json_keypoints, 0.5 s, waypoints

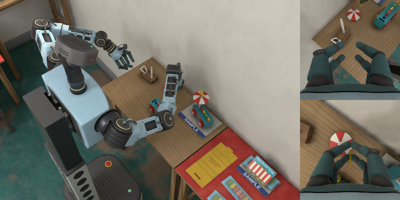R 604 3 71, 28 19 -94, 56 -83 0, 0, tips 19 -5 131, 19 8 131, -19 9 131, -19 -7 131. L 459 240 150, 41 -49 -77, -76 -64 0, 25, tips 19 21 131, 19 -21 131, -19 -21 131, -19 21 131. Base. Camera -230 -840 1578, 35 46 -81, 78 -63 -2
{"right": {"points": [570.0, -19.1, 183.6, 598.1, 11.7, 70.7, 609.3, -4.9, 70.7], "thumb": [18.6, -4.6, 131.0], "index": [18.6, 8.2, 130.9], "middle": [-18.6, 9.1, 131.4], "ring": [-18.6, -7.3, 131.3]}, "left": {"points": [409.0, 299.1, 242.1, 441.2, 225.5, 150.2, 475.9, 254.7, 150.1], "thumb": [18.6, 20.9, 131.1], "index": [18.6, -20.7, 130.9], "middle": [-18.6, -20.8, 130.8], "ring": [-18.6, 20.8, 131.0]}, "base": [0.0, 0.0, 0.000]}

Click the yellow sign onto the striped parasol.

{"right": {"points": [570.8, 31.5, 182.4, 612.1, 51.8, 71.1, 617.1, 32.3, 71.2], "thumb": [18.6, -2.6, 129.0], "index": [18.6, 4.5, 128.8], "middle": [-18.6, 3.2, 129.3], "ring": [-18.6, -1.5, 129.4]}, "left": {"points": [409.0, 299.2, 242.2, 441.0, 225.4, 150.2, 476.0, 254.9, 150.1], "thumb": [18.6, 20.4, 131.3], "index": [18.6, -20.3, 131.5], "middle": [-18.6, -20.9, 130.8], "ring": [-18.6, 21.6, 130.9]}}
